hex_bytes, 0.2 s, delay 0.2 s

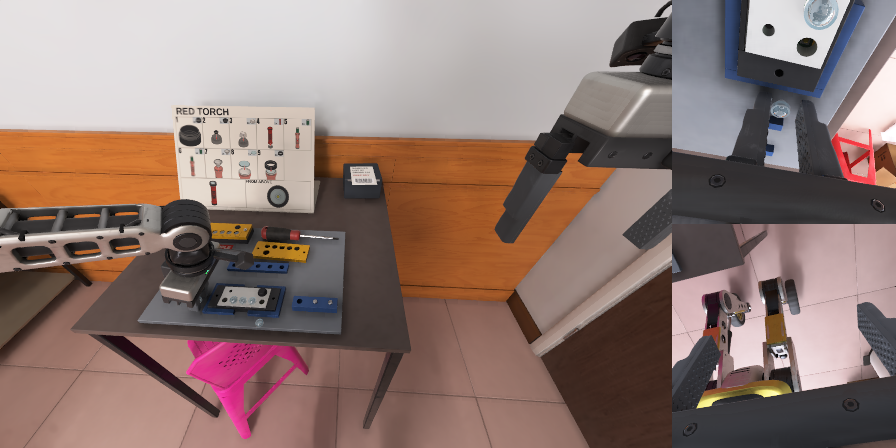R 221 149 163, 0 100 0, 100 0 -6, 110. L -279 433 267, -29 96 1, -6 0 -100, 21. Base. Camera 462, 0 66 75, 100 0 0

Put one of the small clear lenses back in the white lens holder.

8008008008008008000007F27F58057F5916803CEA800800800
